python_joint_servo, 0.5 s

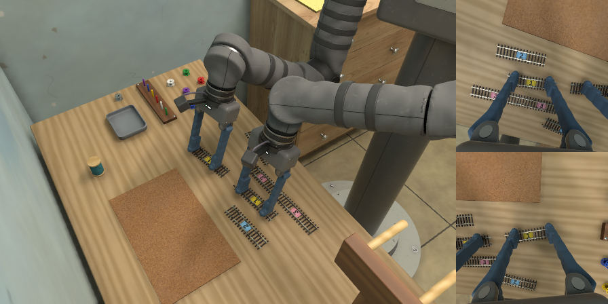R joints 11 -2 19 117 123 139 -63, 483 -358 21, 31 -6 -95, -19 -98 0, 61. L joints 81 -12 -109 71 -134 78 57, 517 -194 20, 31 -7 -95, -24 -97 0, 61. Camera 923 34 732, -52 -38 -77, -58 82 -1
right.servo_j([0.195, -0.041, 0.331, 2.042, 2.155, 2.421, -1.098])
right.gripper.move(0.061)
left.servo_j([1.405, -0.216, -1.909, 1.234, -2.347, 1.360, 0.990])
left.gripper.move(0.061)

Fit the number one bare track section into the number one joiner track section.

right.servo_j([0.185, -0.112, 0.302, 2.029, 2.110, 2.363, -1.017])
right.gripper.move(0.062)
left.servo_j([1.384, -0.222, -1.919, 1.213, -2.347, 1.349, 0.987])
left.gripper.move(0.058)
